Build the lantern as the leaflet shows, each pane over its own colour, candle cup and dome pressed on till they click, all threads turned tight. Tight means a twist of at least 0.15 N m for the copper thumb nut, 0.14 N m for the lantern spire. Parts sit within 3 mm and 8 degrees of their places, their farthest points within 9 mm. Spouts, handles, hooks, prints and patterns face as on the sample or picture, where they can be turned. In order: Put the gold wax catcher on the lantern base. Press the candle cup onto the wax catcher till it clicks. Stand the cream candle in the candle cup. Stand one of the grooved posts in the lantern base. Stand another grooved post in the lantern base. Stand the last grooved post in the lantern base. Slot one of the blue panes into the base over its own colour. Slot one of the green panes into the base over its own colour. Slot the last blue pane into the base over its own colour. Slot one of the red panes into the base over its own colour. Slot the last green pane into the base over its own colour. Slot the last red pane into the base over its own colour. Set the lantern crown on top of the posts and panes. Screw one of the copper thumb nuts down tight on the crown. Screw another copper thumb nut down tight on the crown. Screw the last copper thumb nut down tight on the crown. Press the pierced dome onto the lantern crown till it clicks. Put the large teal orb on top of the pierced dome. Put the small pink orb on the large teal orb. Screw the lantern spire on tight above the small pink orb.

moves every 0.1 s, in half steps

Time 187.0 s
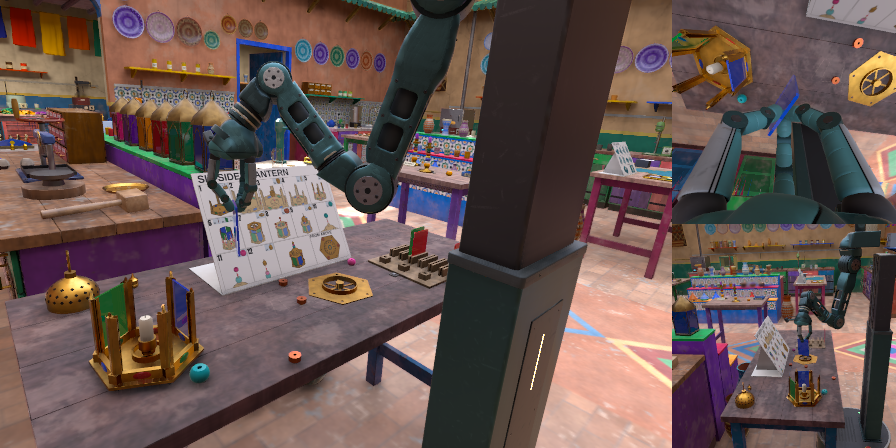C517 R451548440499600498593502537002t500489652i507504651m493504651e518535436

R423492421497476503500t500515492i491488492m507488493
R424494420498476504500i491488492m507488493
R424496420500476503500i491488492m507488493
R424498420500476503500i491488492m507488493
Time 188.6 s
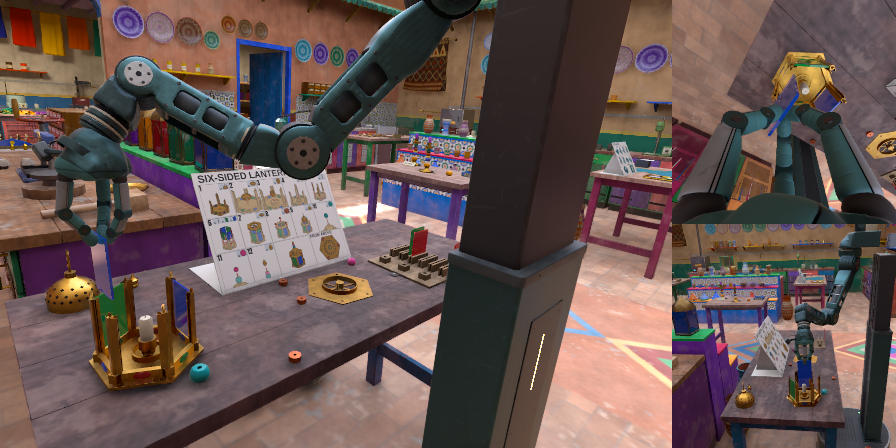C517 R411552397497600497566504575002t500489652i507504651m493504652e486518422

Ri492487492m507489493
Ri492487492m507489493
R497502500i492487492m507489493
R495510494501498501500t499515492i492487492m507489494
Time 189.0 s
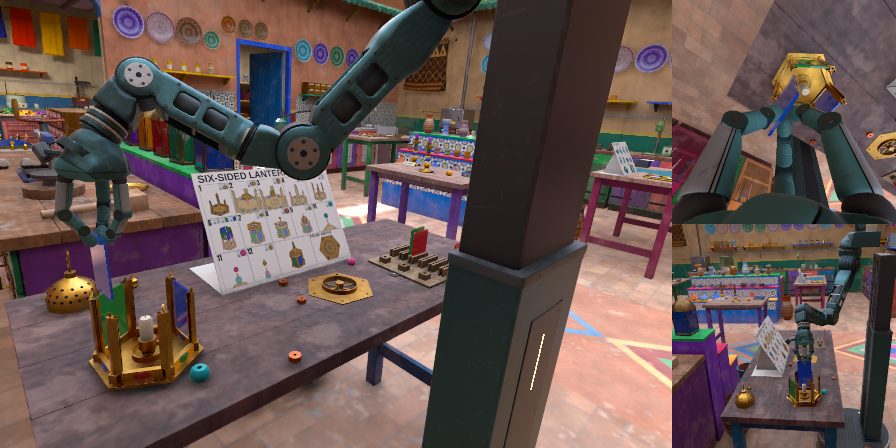C517 R411553397497600497566505575002t500489652i507504651m493504651e486518422

R493516493503496503500t499515492i492487493m507489494
R495520491501496504500t499515492i492487493m507489494
R495518494t499515492i492487493m507489494
R499516499t499515492i492487493m507489494
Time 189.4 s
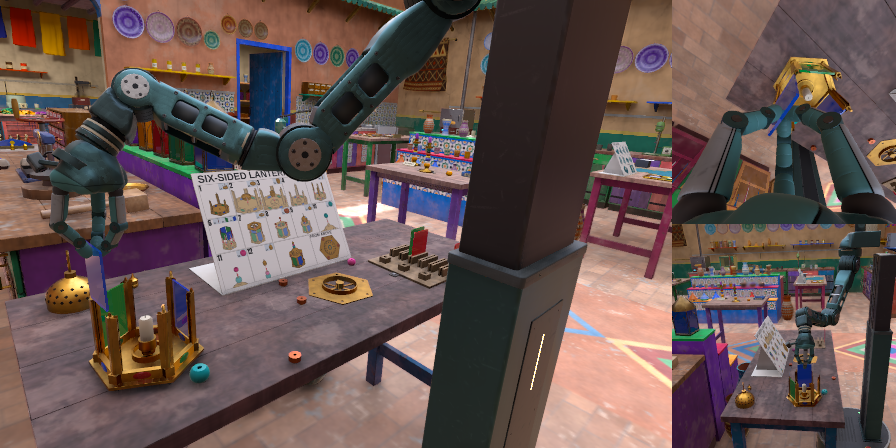C517 R409557396495600498564505576002t500489652i507504651m493504651e486518422

R500512500t499515492i492487493m507489494
R501514501t499515492i492487493m507489494
R500510500t499515492i492487493m507489494
Rt499515492i492487493m507489494
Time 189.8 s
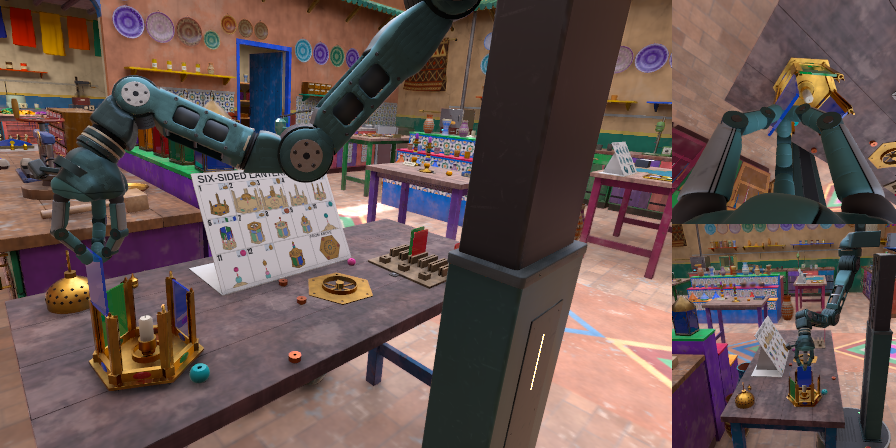C517 R409559396495600498564505576002t500489652i507504651m493504652e487519422

Rt499515492i492487493m507489494
Rt499515492i492487493m507489494
Rt499515492i492487493m507489494
R501504501t499515492i492487493m507489494
R501514501t499515492i492487493m507489494
R500530500t499515492i492487493m507489494
